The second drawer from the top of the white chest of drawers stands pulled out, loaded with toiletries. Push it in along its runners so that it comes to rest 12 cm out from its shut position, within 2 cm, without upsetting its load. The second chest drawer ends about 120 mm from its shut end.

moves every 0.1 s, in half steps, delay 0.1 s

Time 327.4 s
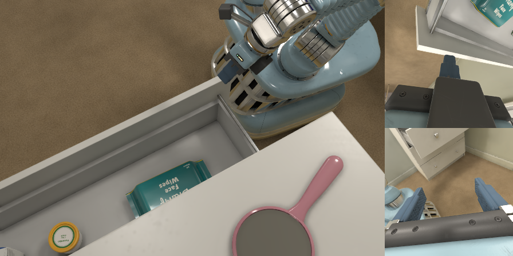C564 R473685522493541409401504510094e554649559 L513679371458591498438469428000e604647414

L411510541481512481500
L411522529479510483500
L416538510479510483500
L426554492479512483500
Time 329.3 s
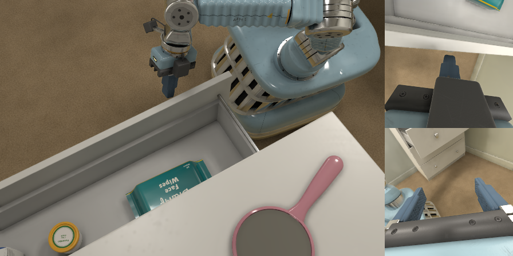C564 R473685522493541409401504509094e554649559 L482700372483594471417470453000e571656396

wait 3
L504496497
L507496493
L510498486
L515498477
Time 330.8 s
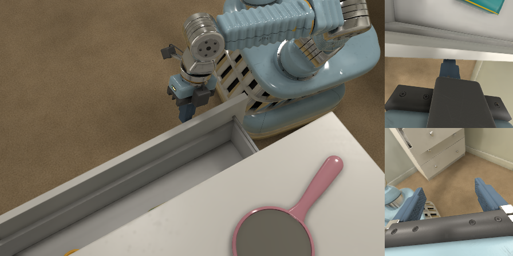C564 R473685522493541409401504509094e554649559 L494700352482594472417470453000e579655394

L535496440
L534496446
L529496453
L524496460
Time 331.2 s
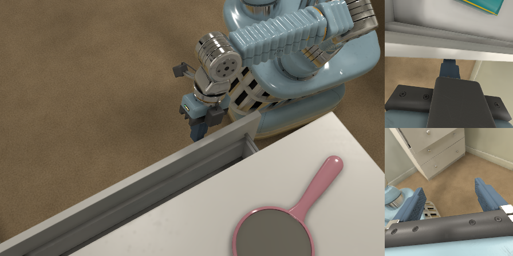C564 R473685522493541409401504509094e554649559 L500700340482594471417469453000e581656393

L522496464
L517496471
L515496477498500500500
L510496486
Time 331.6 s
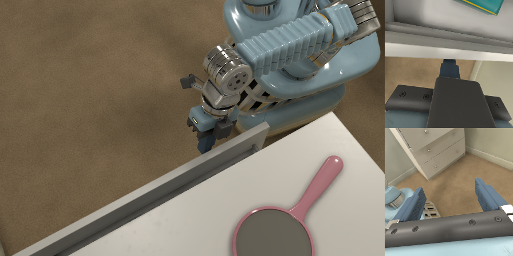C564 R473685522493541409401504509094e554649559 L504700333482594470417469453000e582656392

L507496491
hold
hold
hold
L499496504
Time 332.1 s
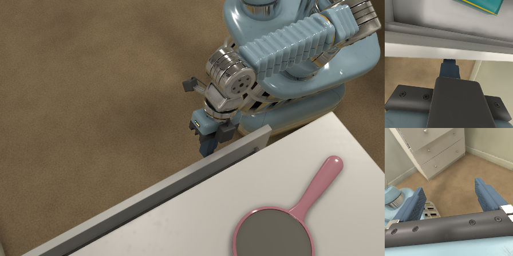C564 R473685522493541409401504509094e554649559 L505700332482594470417469453000e582656392

L494492515e502502498
L482482539
L476472561500500500540
L472454574500500500540
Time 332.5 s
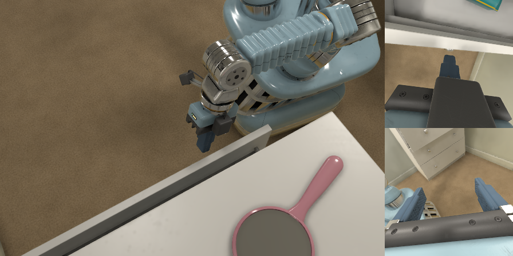C564 R473685522493541409401504509094e554649559 L502697339482594470417469453000e582656393

R502498502 L476444575500500500540
L481438570500500500540
L485442559500500500540
L492458538500500500540
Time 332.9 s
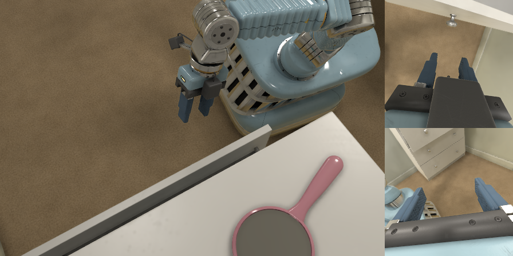C564 R473685522493541409401504509094e554649559 L498686352482594470417469453051e580655395

L497476519500500500536
L499488506
L500494502
hold
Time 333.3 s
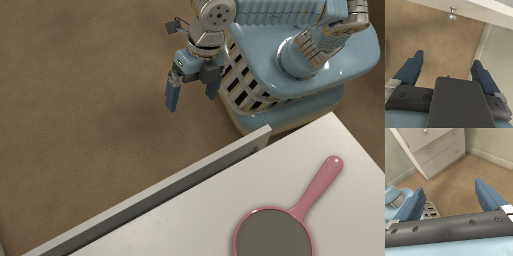C564 R473685522493541409401504509094e554649559 L496682356482594469417469453094e579654396

hold
hold
hold
hold
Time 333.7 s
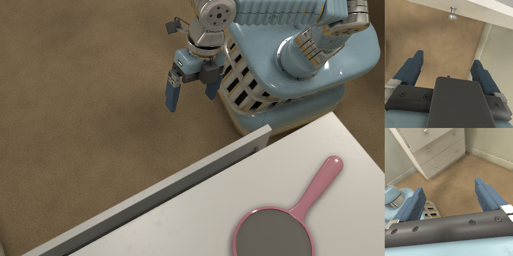C564 R473685522493541409401504509094e554649559 L497682356482594469417469453094e579654397

hold
hold
hold
hold
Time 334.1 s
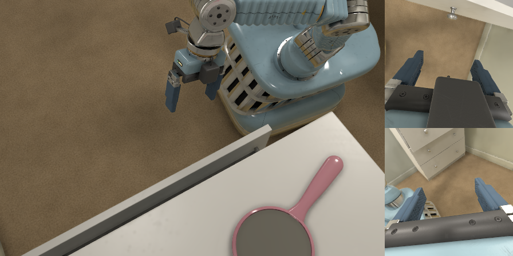C564 R473685522493541409401504509094e554649559 L497682356482594469417469453094e579654397

done
